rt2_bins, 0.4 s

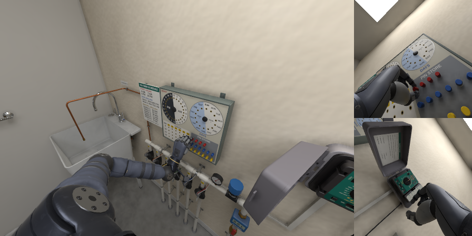R 384 -310 1083, 94 -13 -32, 35 32 88, 11, tips 15 28 125, 16 64 125, 6 44 75, -10 40 66, -21 39 60. L 589 319 1094, 100 -1 0, 0 -1 -100, 2, tips 15 -33 125, 16 -57 126, 6 -43 74, -10 -40 66, -21 -39 60. Base. Head 38 30. Camera 121 56 1550, 68 53 -51, 62 -78 0

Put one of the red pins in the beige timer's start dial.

0 128 128 128 128 128 128 227 128 128 128 128 128 128 128 128 128 128 128 128 128 128 128 114 128 128 128 128 128 255 129 123 127 129 132 126 128 128 125 128 128 125 128 128 125 128 128 128 128 128
